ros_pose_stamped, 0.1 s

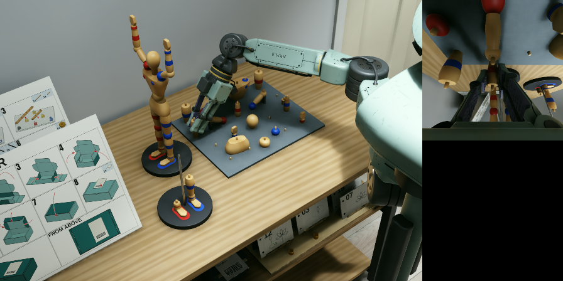R 837 85 54, 0 59 -81, -100 0 0, 21. Base. Camera -206 700 1058, 63 -40 -66, -57 -82 -5
pose: {position: {x: 0.8371, y: 0.0848, z: 0.0543}, orientation: {x: -0.673, y: 0.672, z: 0.219, w: 0.219}}
gripper: {position: 0.0209}
base: {forward: 0.0000, left: 0.0000, turn_left: 0.000}

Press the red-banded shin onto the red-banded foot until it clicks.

pose: {position: {x: 0.8371, y: 0.0849, z: 0.0547}, orientation: {x: -0.673, y: 0.672, z: 0.219, w: 0.219}}
gripper: {position: 0.0000}
